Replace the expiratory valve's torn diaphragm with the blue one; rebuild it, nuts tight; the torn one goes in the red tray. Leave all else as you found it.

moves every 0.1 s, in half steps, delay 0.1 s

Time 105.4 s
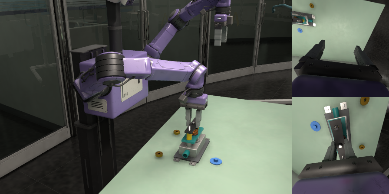C520 R548625499500600500410500544027e475553460 L590556575500600500548500588094e548533641

R500424500e488472511
R504412502e492470515
R531422507e516476526
R563442512e547486541
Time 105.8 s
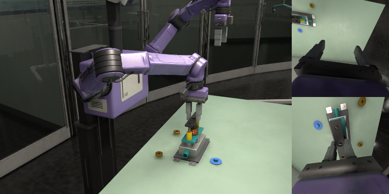C520 R548616499501600500410500544027e473550462 L590556575500600500548500588094e548533641

R600470519e582500558
R624496524e603518568
R622538525e605538566
R610578523e596554555
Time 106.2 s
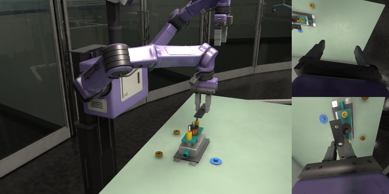C520 R559609501500600500410499544027e482549468 L590556575500600500548500588094e548533641

R583618518e578568536
R559640510e563576520
R538654505e548576510
R525658504e537576504
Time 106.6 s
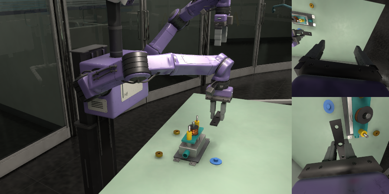C520 R574622504499600500410499544027e495557476 L590556575500600500548500588094e548533641

R513644502e528568501
R507622502e521560499
R501588501
R500560500
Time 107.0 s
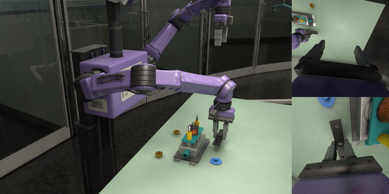C520 R577644504500600500410500544027e501568476 L590556575500600500548500588094e548533641

R499532501
hold
hold
hold
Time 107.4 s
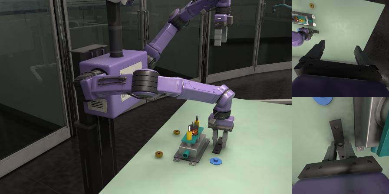C520 R577651504500600500410500544027e502571476 L590556575500600500548500588094e548533641

hold
R499500499500500500518
hold
hold
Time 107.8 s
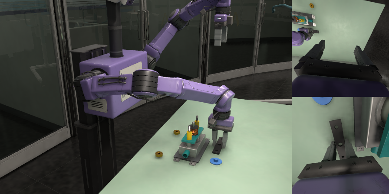C520 R577651504500600500410500544045e502572476 L590556575500600500548500588094e548533641

R500500500
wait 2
R500476500
R499448501
R497408500
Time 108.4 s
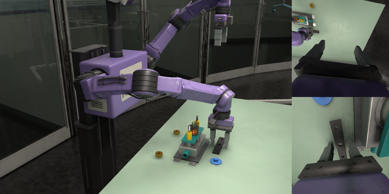C520 R577650504500600500410500544045e502571476 L590556575500600500548500588094e548533641

R493380501500500500492e480444499
R487362504e475438499
R479356506e469434499
R464360509e461430496
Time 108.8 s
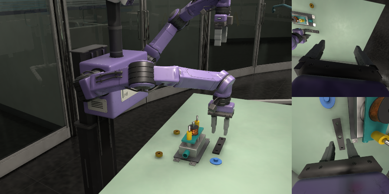C520 R576634504501600500410501544037e499564476 L590556575500600500548500588094e548533641

R447370514e452428490
R423402520e441436478
R403440525e433446467
R396490526e436466461
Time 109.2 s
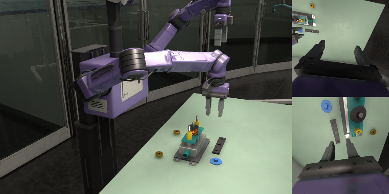C520 R569615506501600500410501544037e492554475 L590556575500600500548500588094e548533641

R403532525e447486462
R429566518500500503500e473508468
R457582513
R480576505
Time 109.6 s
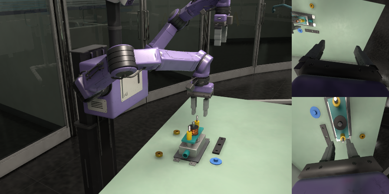C520 R555619510501600500410501544037e483550469 L590556575500600500548500588094e548533641

R493560504
R497536500
R499520501
hold
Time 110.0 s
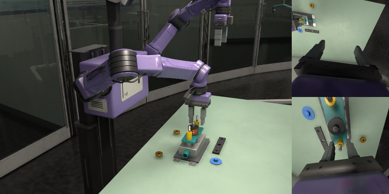C520 R554628510500600500410500544037e484553467 L590556575500600500548500588094e548533641

R500504500
hold
hold
hold
hold
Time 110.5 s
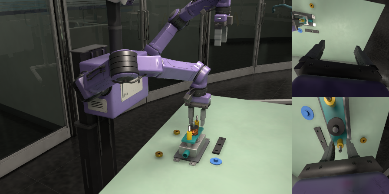C520 R554628511500600500410500544037e485553467 L590556575500600500548500588094e548533641

R500498500500500500476
hold
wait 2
R500488500
R500468500
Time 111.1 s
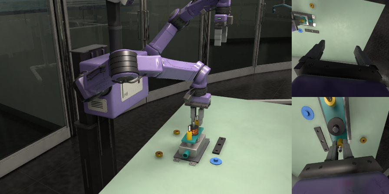C520 R554628511500600500410500544019e485553467 L590556575500600500548500588094e548533641

R500436500
R499402501e478464509
R497384500e476460512
R494386503
